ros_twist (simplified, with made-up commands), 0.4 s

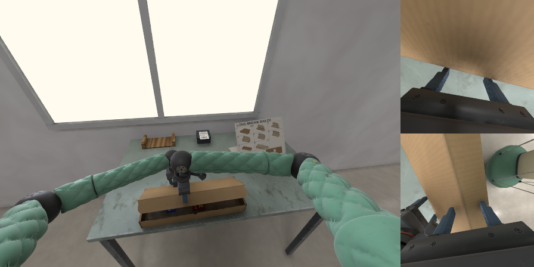R 572 3 1036, 0 0 -100, -100 -3 0, 58. L 732 33 915, 0 -10 -100, -3 99 -10, 79. Base. Camera 154 -11 1650, 83 -12 -55, -14 -99 0

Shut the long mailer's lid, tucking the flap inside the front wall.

right_twist: {linear: {x: -0.001, y: -0.001, z: -0.007}, angular: {x: 0.00, y: -0.08, z: 0.00}}
right_gripper: {position: 0.058}
left_twist: {linear: {x: 0.000, y: -0.002, z: -0.002}, angular: {x: 0.00, y: 0.00, z: 0.00}}
left_gripper: {position: 0.079}
cmd_vel: {linear: {x: 0.000, y: 0.000}, angular: {z: 0.000}}
